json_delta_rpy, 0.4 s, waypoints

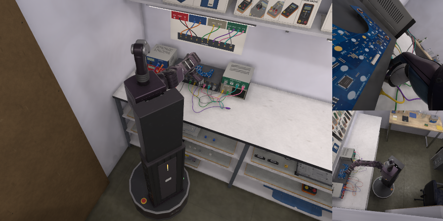R 305 -572 850, -8 -3 -100, -84 -53 8, 7, tips 12 30 104, 18 50 105, 3 50 106, -10 43 102, -23 45 92. Base. Camera -767 311 2125, 58 -31 -76, -50 -87 -3

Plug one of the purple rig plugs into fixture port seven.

{"arm": {"position": {"x": 2.0, "y": -4.6, "z": 0.3}, "rotation": {"roll": -0.3, "pitch": -0.2, "yaw": 0.0}, "grip": 0.00, "thumb": {"thumb_x": 3.3, "thumb_y": 23.7, "thumb_z": -10.9}, "index": {"index_x": -1.4, "index_y": -13.5, "index_z": -5.6}, "middle": {"middle_x": 0.8, "middle_y": -9.4, "middle_z": -4.2}, "ring": {"ring_x": 0.1, "ring_y": -0.5, "ring_z": -0.2}, "little": {"little_x": 0.0, "little_y": -0.1, "little_z": 0.0}}, "base": {"forward": -0.1, "left": 0.0, "turn_left": 0.0}}
